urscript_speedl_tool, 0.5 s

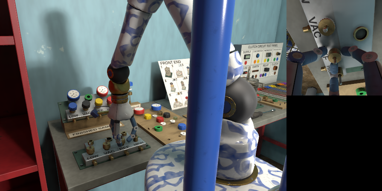R -82 371 680, 1 100 1, 23 -1 97, 32, tips 0 -24 146, 21 12 147, -21 12 146. Base. Camera 407, 0 29 96, 100 1 0

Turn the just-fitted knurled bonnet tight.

speedl(in_tool([0.000, 0.000, 0.001, 0.02, 0.00, -2.16]), a=5)
rq_move(196)
set_thumb([0.000, 0.000, 0.000])
set_index([0.002, 0.000, 0.000])
set_middle([0.000, 0.000, 0.000])
set_base([0.000, 0.000, 0.000])
